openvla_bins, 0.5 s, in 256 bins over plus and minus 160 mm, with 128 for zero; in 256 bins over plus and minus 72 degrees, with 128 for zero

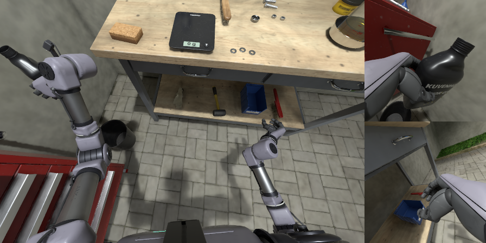R 468 -1 660, 6 -61 79, 100 6 -2, 30, tips 15 24 124, 22 69 125, 5 69 125, -13 70 122, -33 71 110. L -529 -160 480, -68 -28 67, 59 -75 29, 50, tips 14 -13 125, 23 -77 126, 5 -78 125, -14 -78 122, -33 -72 110. Base. Camera 1234, 0 -36 -93

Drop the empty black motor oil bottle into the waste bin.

128 128 128 128 128 128 80 128 128 128 128 128 128 128 128 128 128 128 128 128 128 128 126 191 224 123 128 126 93 128 128 128 128 128 128 128 128 128 128 128 128 128 128 128 128 128 128
